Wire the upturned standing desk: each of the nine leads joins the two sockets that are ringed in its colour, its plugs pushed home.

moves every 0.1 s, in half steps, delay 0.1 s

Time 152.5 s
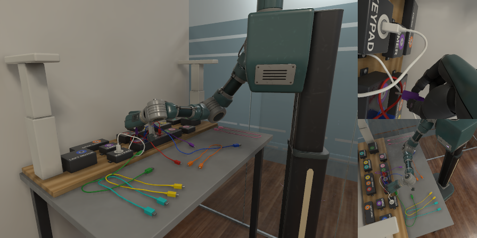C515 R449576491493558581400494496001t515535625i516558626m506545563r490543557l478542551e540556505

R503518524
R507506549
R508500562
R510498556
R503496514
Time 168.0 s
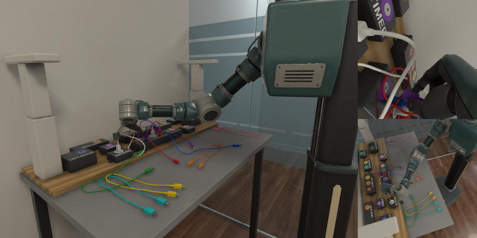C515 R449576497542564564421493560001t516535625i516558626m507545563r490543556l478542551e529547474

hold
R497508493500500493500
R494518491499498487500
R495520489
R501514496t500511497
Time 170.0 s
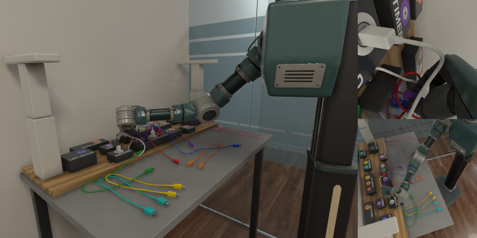C515 R448582496545562564420497560000t514536624i516558626m507545563r490543556l478542551e527546471

hold
Rt502519493
hold
hold
hold
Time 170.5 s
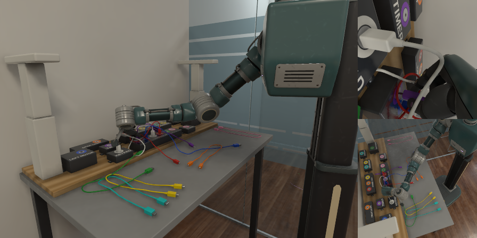C515 R448582496545562564420497560001t515536624i518558626m507546562r490543556l478542551e526546470

hold
hold
R505506496498496499500
R507512493498490499500t504528488i504470486m500499501
R510516492500480500500t506536481i506462478
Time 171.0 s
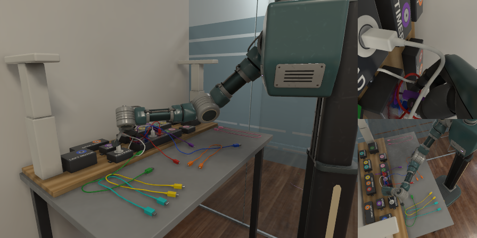C515 R448582496544562565419497558000t515536624i518558626m507546562r490543556l478542551e527546470

R512516494500472500500t506537481e538522536
R512514496498464499500
R512516496497460498500
R514516497498460499500
R513512499498462499500
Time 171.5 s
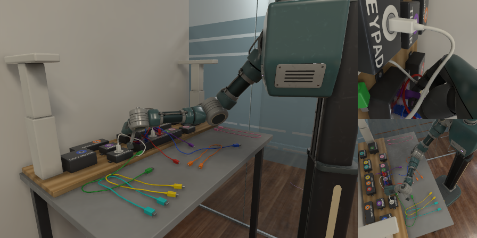C515 R449584495524562575405497533000t514538624i516559626m507545563r490543556l478542551e537552479

R510510500498476499500
hold
R504510501499498497500
hold
hold
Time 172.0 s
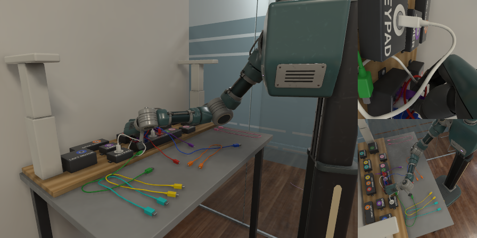C515 R449584495512562578402497518000t514538624i516559626m507545563r490543556l478542551e543553485

R504508501t505527487i506469485m500500499
R503504499t502510497i502489497m500500499
R503500499t500499500i500501500m500500501
R501496498t500499500i500501500m500500501
R500484493t500498500i500501500
R497468483t500498500i500501500
R497442469t500495500i499504499m500500501r500499501l500499501
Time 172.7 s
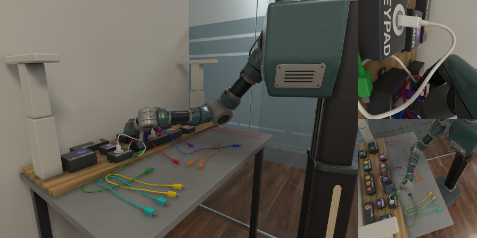C515 R449584495513562577402498519003t514535624i515562627m507545564r490543556l478542551e543553485

R497428459497500501500t500493500i499506499m500498504r500499502l500500503
R505436462494496501500t501494500i500504499m500497505r500498506l500499504
R515458471489490502500i500501500m500500507r500499504l501498506
R530484482479484502500i500499500m500501505r500497504
R538500490473480501500r500498503l500500502e547510538
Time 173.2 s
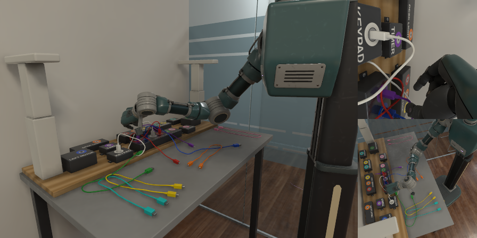C515 R449570486510565575401498515011t515528624i515567626m507542569r490541561l478540555e541552485

R543508491470478501500m499500502r500499503l500500502e556508542
R542508488470478501500m499500502
R542508488470478498500
R542510488471478497500r500501501
R543510491469478496500r500501501l501499501
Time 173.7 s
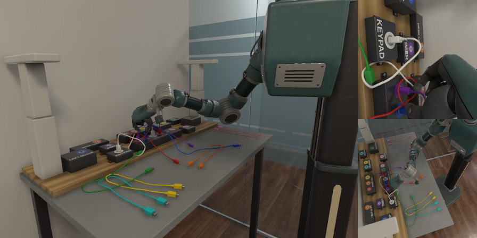C515 R459571483496583556400498496012t515528624i515566626m506543573r490539565l478540559e555555494

R543510491469478496500r500501501
R541508490470476494500
R541508490470476494500
R541510490470478491500
R541510490471478489500
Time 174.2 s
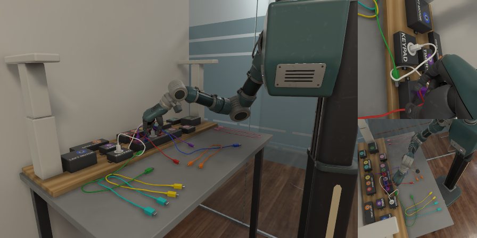C515 R470574480491595531403499475012t515528624i515566626m506543574r490540566l479539560e569553503

R540510489471478489500
R540512489472476488500
R540512489471476485500
R540510489471476485500
R538510490473478483500
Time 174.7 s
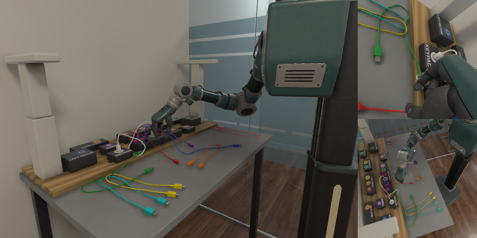C515 R481578476497600504411500455012t515528624i515566626m506543574r490540566l479539560e578549510

R538512487475478483500
R536512486475478483500
R534514487477480484500
R526526491484484489500
R519540494490490490500
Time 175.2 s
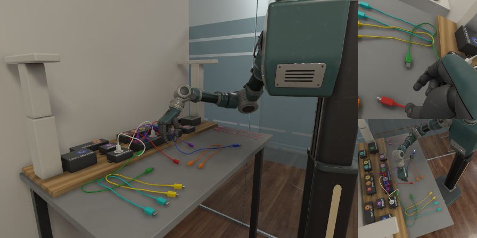C515 R490581473513598483421500438012t515528624i515566626m506543574r490540566l479539560e581546512

R511544495
R505536496
R502522497
hold
hold
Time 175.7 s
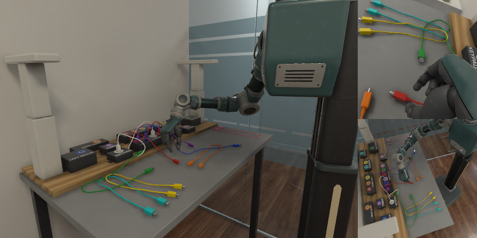C515 R493589472518596479424500435012t515528624i515566626m506543574r490540566l479539560e582548510

hold
R499510494488496489500
R497524491478494480500
R495530487471494475500
R495530487472494473500
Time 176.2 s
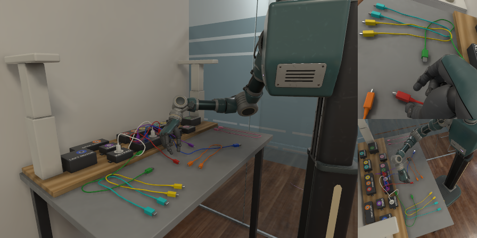C515 R493592471525593472426500433012t515528624i515566626m506543574r490540566l479539560e578550509

R498530489472494473500
R498530492474494475500
R501528496484496484500
R501524496
R504516498500500500500
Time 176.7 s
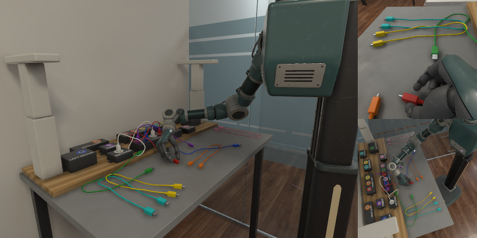C515 R492600469545577454429500430012t515528624i515566626m506543574r490540566l479539560e566552503

hold
hold
Rt499500500
hold
R504504498
R503502499t498500500
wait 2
Rt499505500i500495500
hold
Ri500494500
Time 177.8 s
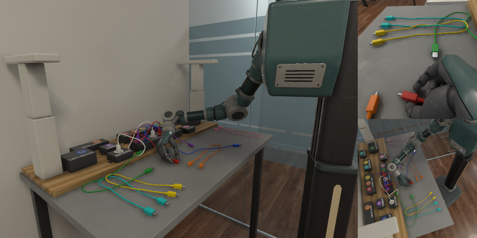C515 R492601469545576454429499429010t516529624i515565626m506543574r490540566l479539560e565553502

R502502497t499505500i500494500
Ri500493500
Rt500505500i501493500
Rt500505499i501493498l500500499
Rt500511496i502487495m500500498r500500498l500500498
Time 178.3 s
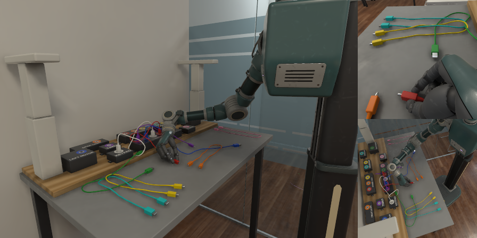C515 R492601469545576454429499430002t516533625i516558627m506543574r490540566l479539560e565553502

Rt501518493i503481491m501500497r500500497l501500497
Rm501500497r500500497
R503494499m500500497r500500497l501500497
R503478499i503483493m500500497r500500497
R500456500502502501500t501515495i503485495m500500497r500500497l500500498
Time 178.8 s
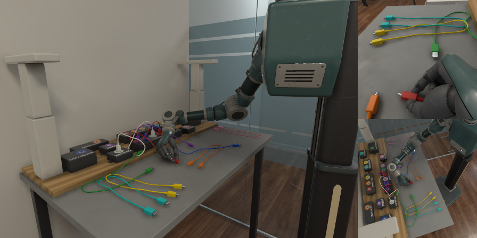C515 R492601469545576454429500429001t516534624i516556625m507543570r490540562l479539556e566553502

R500436500503504502500t501510497i502491497m500500497r500500497l500500498
R497432505504508505500t500508498i501492497m500500497l500500498
R493440514509514508500m500500497r500501498l500501498
R490448522514522512500m500500497
R486450527519528515500t501508497m500501498l500501499
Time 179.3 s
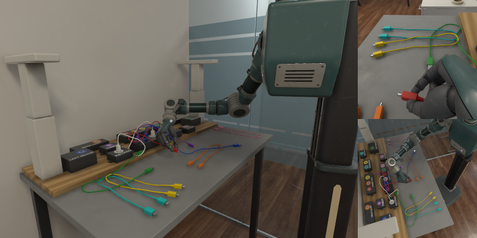C515 R491587471540580455425500434002t515534625i516557626m507544566r491540558l479539553e570550507

R485452529521530515500r499501499l500501499
R485454529522530513500
R485456529522530513500
R485458529524530512500r500502499l500501499
R482460529525532510500
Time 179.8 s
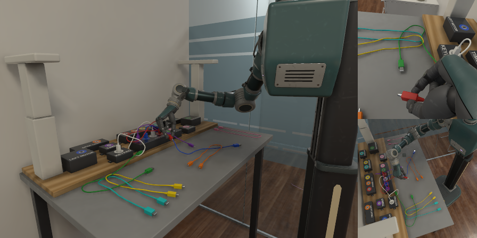C515 R487575479519591463411500455002t515534624i516557626m507545564r490541557l478541552e579545514

R483464527525532510500
R485468526526530508500
R485470526525530505500
R486476520519524504500
R493488510510512502500
